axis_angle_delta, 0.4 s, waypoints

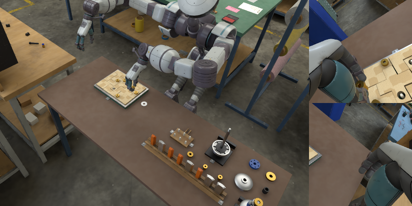R 579 -557 206, 0 0 -100, 99 17 0, 79, tips 21 8 153, 30 108 155, 6 107 155. L 595 -107 117, -1 0 -100, -100 -9 1, 15, tips 21 -38 153, 30 -73 154, 6 -75 155. Base. Camera 1453 703 1243, -55 -40 -73, -64 77 6

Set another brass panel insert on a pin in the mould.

right position: 0.0 0.0 0.0; rotation: 0.73 -0.68 0.07 0.1; gripper: 7.9; thumb: 0.0 0.0 0.0; index: 0.0 0.0 0.0; middle: 0.0 0.0 0.0
left position: 2.8 -9.6 -0.3; rotation: -0.69 -0.70 -0.19 0.4; gripper: 0.1; thumb: 0.1 -0.9 -0.2; index: 0.0 0.6 -0.2; middle: 0.0 0.4 -0.1
base: 0.0 0.0 0.0
